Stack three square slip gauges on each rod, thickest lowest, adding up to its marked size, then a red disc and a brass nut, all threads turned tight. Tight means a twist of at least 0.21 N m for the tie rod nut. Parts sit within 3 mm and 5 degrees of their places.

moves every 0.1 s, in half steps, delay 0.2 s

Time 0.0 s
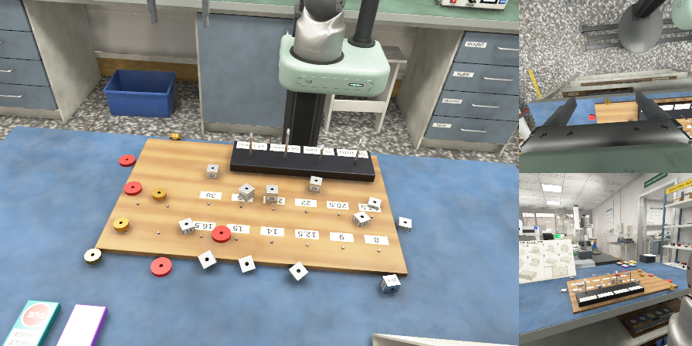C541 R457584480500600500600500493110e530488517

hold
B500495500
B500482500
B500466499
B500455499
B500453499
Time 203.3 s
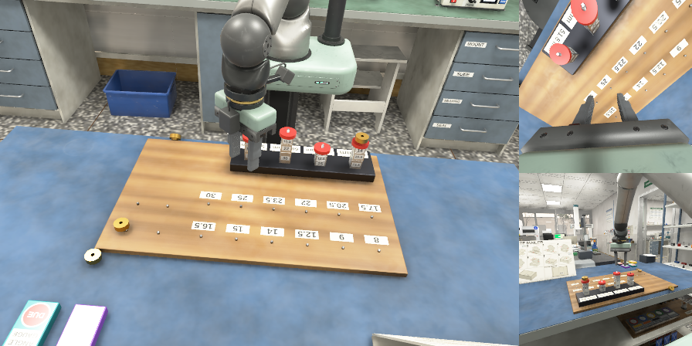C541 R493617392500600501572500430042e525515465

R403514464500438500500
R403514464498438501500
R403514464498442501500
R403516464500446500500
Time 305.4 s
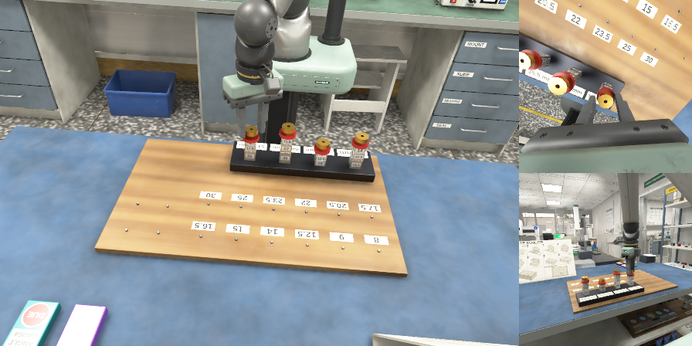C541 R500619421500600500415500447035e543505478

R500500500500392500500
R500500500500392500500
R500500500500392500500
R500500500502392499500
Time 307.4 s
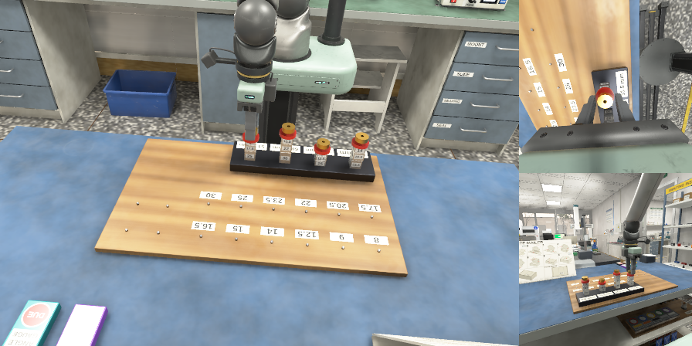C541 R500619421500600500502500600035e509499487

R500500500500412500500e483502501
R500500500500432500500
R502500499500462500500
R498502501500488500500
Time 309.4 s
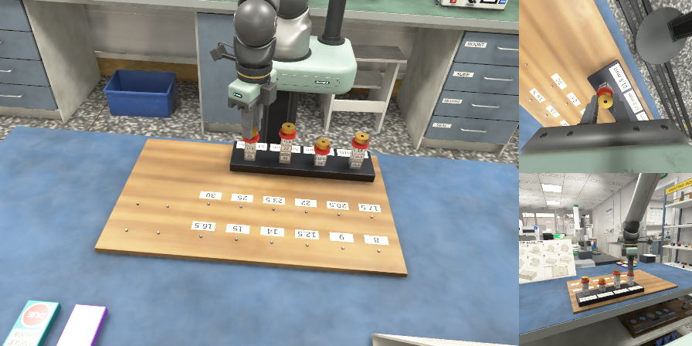C541 R500619421500600500559500581025e513499486

R499500503500608500500
R499500503500608500500
R501500502502608499500
R501500502502610499500
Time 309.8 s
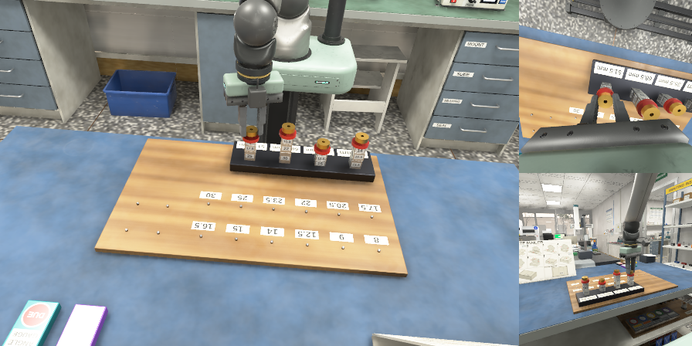C541 R500619421500600500599500511025e518499485

R501500502500608500500e535506491
R501500502500608500500
R501500502500608500500
R501500502500608500500
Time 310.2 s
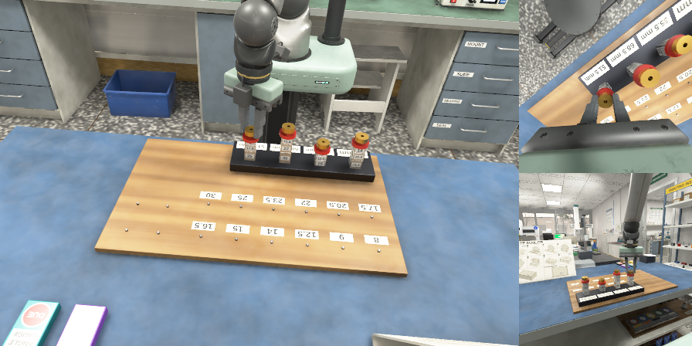C541 R500619421500600500575500434025e525500483

R501500502500608500500
R501500502500608500500
R501500502500608500500
R501500502500608500500
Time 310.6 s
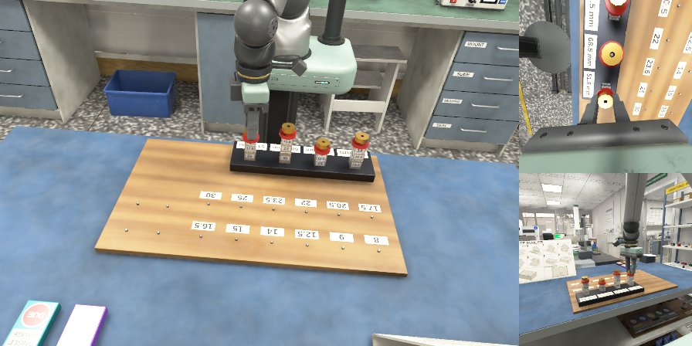C541 R500619421500600500502500400025e532501481

R500500500500608500500
R500500500500608500500
R500500500500604500500
R500500500500590500500e537518490
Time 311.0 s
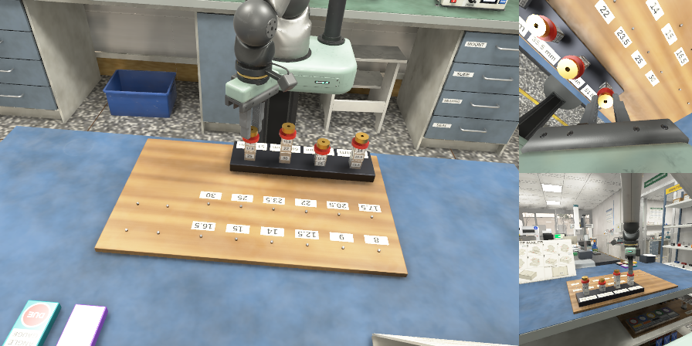C541 R500619421500600500428500431025e539504479

R500500500500568500500
R500500500500538500500
hold
hold
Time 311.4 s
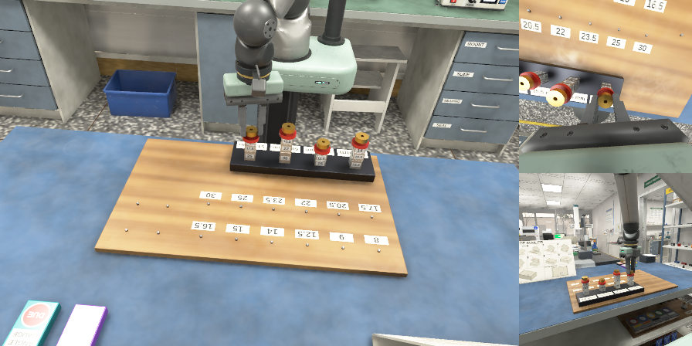C541 R500619421500600500401500485025e547508477

R500500500500496500510
R500500500500488500500
R500500500500468500500
R500500500500444500500
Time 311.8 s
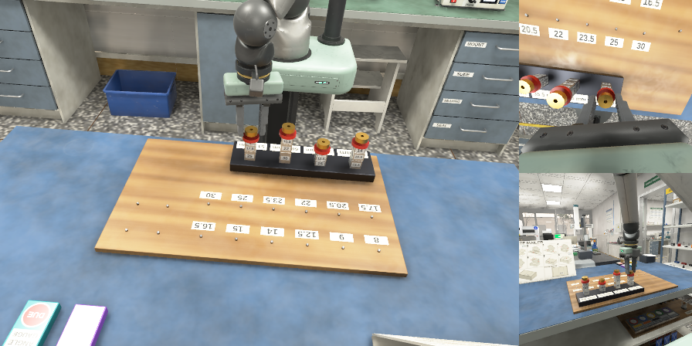C541 R500619421500600500401500485035e547508477

R500500500500418500500
R500500500500400500500
R500500500500394500500
R500500500500392500500
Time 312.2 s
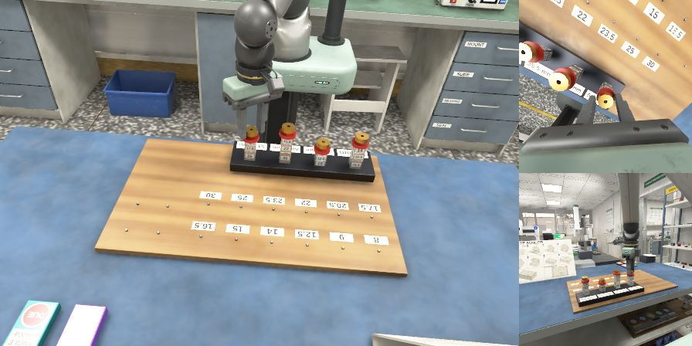C541 R500619421500600500421500439035e543506478

R500498500500392500500
R500500500500392500500
R500500500500392500500
R500500500500392500500
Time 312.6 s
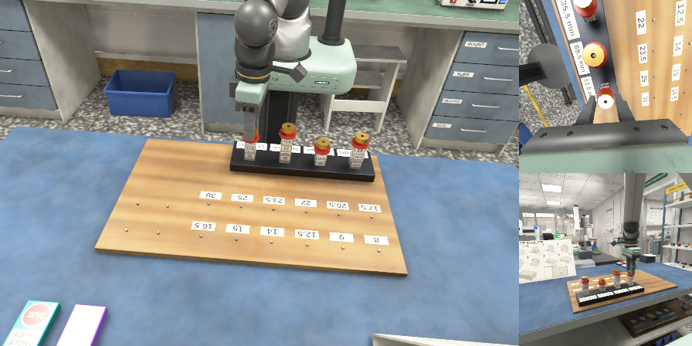C541 R500619421500600500491500400035e535502481

R500500500500392500500
R500500500502392499500
R500500500502392499500
R500500500500392500500
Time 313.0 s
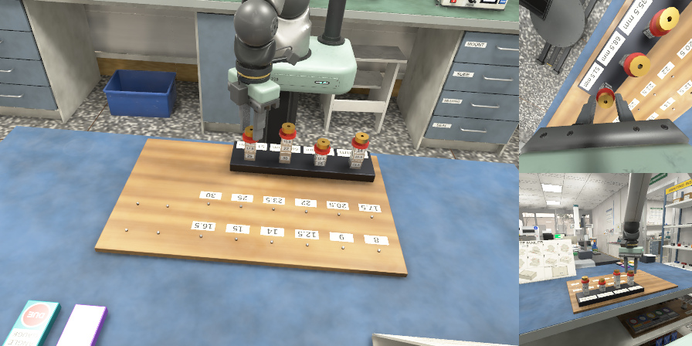C541 R500619421500600500568500426035e527500483

R500500500500394500500e479496507
R500500500500394500500
R500500500500392500500
R500500500500392500500
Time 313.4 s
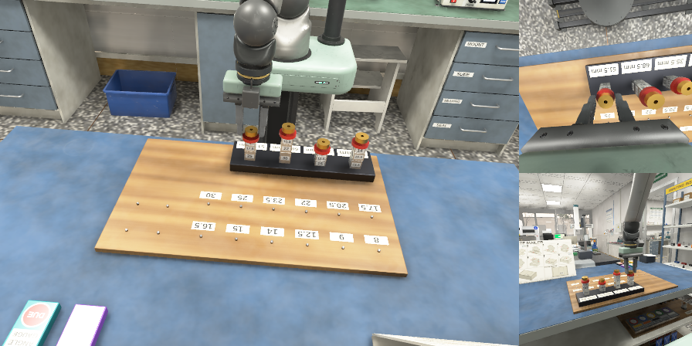C541 R500619421500600500600500500035e521499484

R500500500500392500500
R500500500500392500500
R501500502500392500500
R501500502500392500500
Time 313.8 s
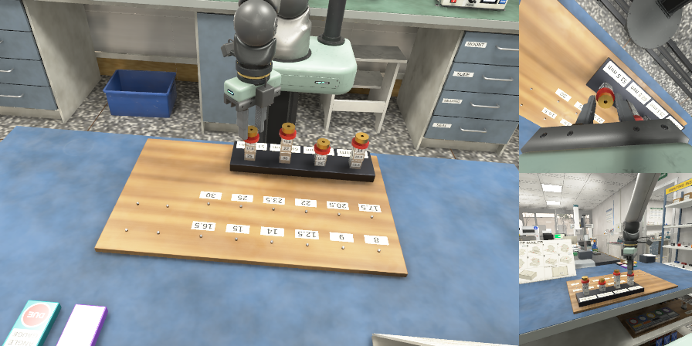C541 R500619421500600500568500574035e515499486

R500500500500392500500
R500500500500392500500
R500500500500392500500
R500500500500396500500
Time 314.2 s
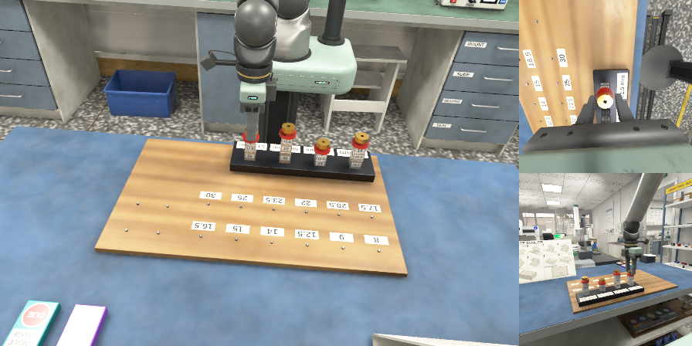C541 R500619421500600500491500600035e509499487

R500500500500412500500
R500500500500432500500e487502501
R500500500500462500500
R500500500500488500500
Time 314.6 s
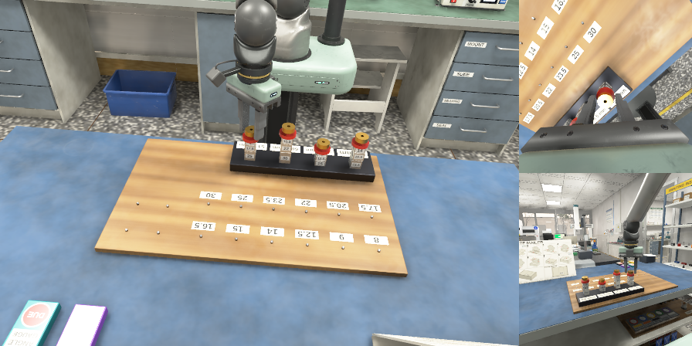C541 R500619421500600500428500569035e503500488

hold
hold
R500500500500504500465
R500500500500512500500
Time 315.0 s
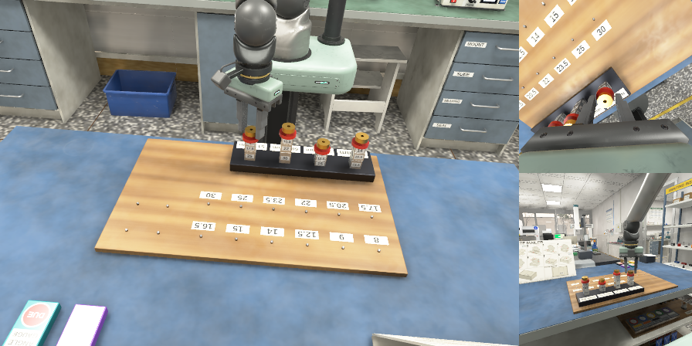C541 R500619421500600500420500560035e502500488

R500500500500532500500
R500500500500556500500
R500500500500582500500
R500500500500600500500
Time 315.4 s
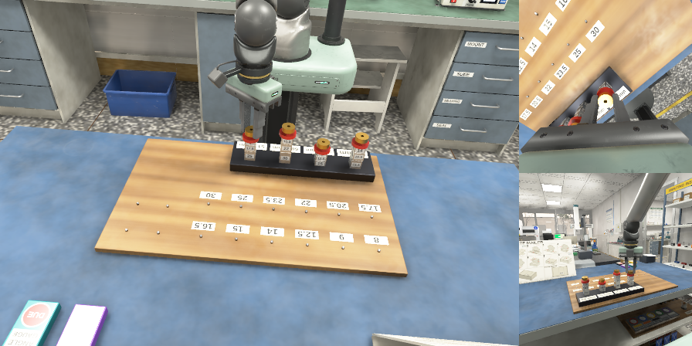C541 R500619421500600500432500574025e503500488

R498500501500606500500
R498500501500608500500
R498500501500608500500
R498500501500608500500
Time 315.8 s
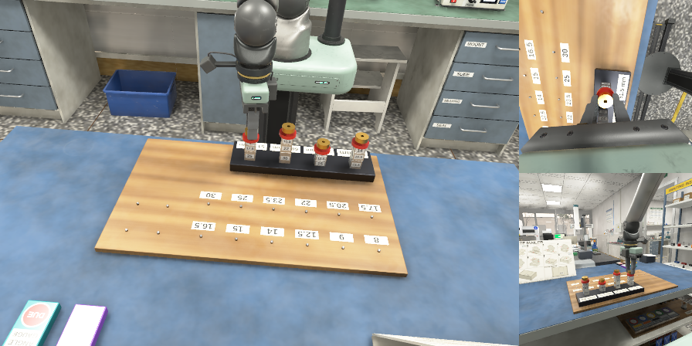C541 R500619421500600500501500600025e508499487

R498500501500608500500
R499500503500608500500
R499500503500610500500
R499500503500608500500
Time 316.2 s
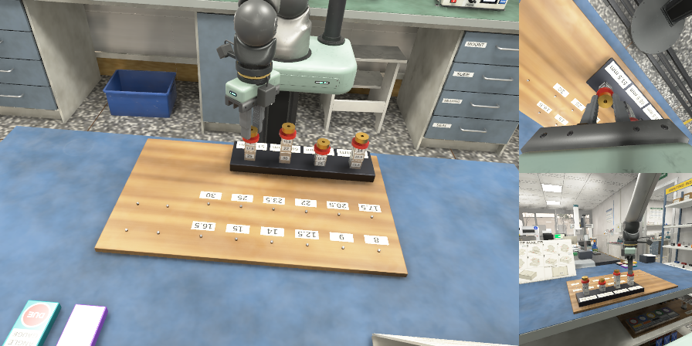C541 R500619421500600500574500567025e514499486

R499500503500608500500
R499500503500608500500
R499500503500608500500e534504492
R501500502500608500500
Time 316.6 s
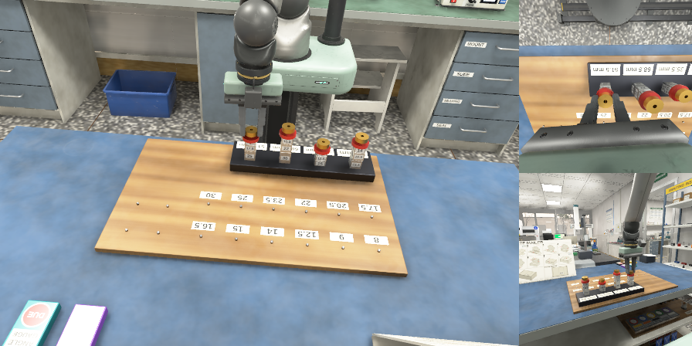C541 R500619421500600500599500490025e520499485

R501500502500608500500
R501500502500608500500
R501500502499608498500
R501500502499608498500
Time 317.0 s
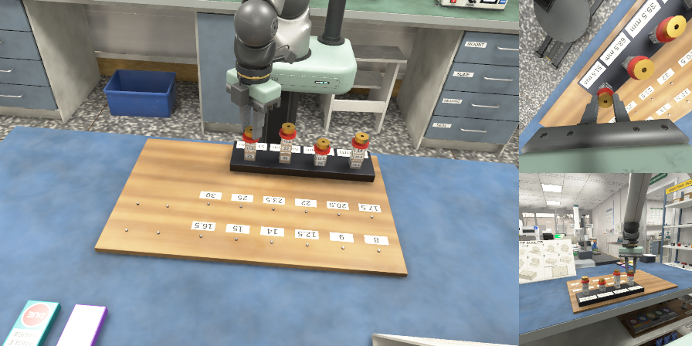C541 R500619421499600500560500420025e527500483

R501500502500608500500
R501500502500608500500
R501500502500608500500
R500500500500608500500e543516488
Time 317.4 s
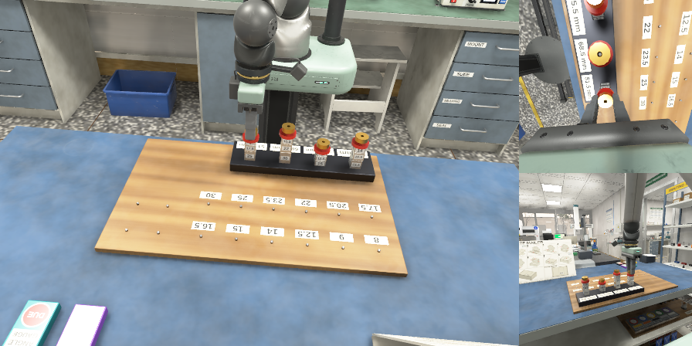C541 R500620421500600500481500402025e534502481

R500500500500608500500
R500500500500606500500
R500500500500590500500
R500500500500568500500
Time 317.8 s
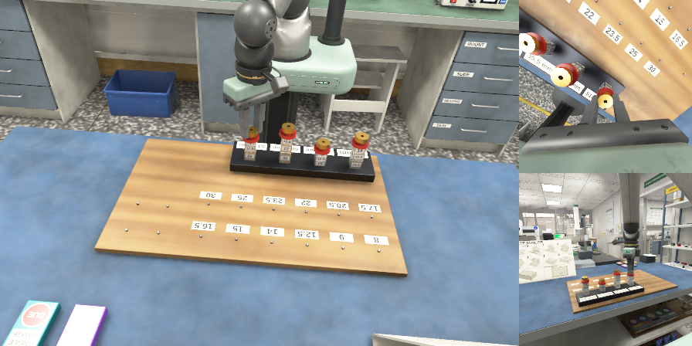C541 R500620421500600500415500447025e542505479

R500500500500536500500
R500500500500512500500
hold
hold
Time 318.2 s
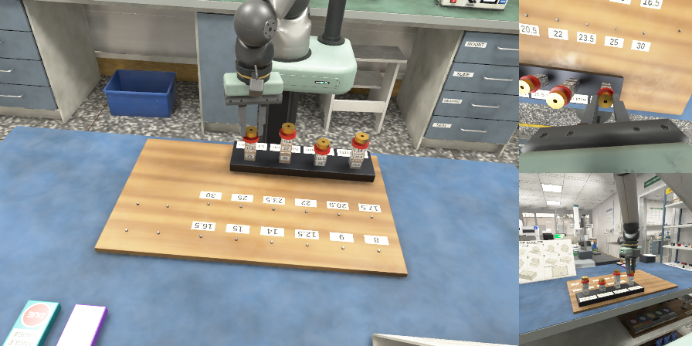C541 R500620421500600500401500487025e547508477

R500500500500496500510
R500500500500490500500
R500500500500476500500
R500500500500460500500
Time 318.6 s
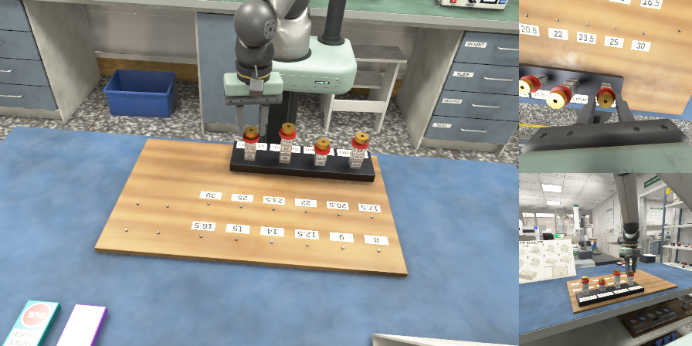C541 R500620421500600500401500485035e547508477

R500500500500434500500
R500500500500408500500
R500500500500398500500
R500498500500398500500
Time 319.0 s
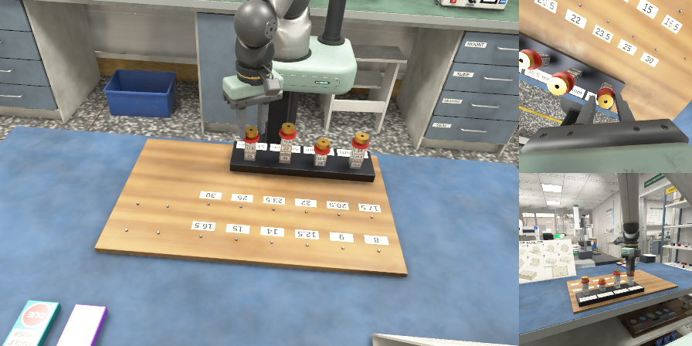C541 R500620421500600500415500447035e544506478

R500498500500398500500
R500500500500396500500
R500500500500396500500
R500500500500396500500
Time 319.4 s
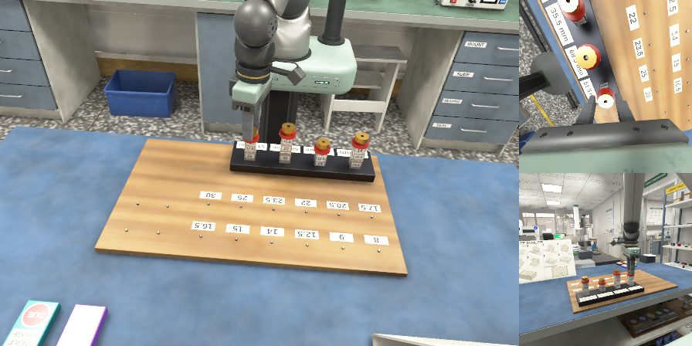C541 R500619421500600500478500403035e536503480

R500500500500396500500
R500500500500398500500
R500500500500398500500
R500500500500398500500
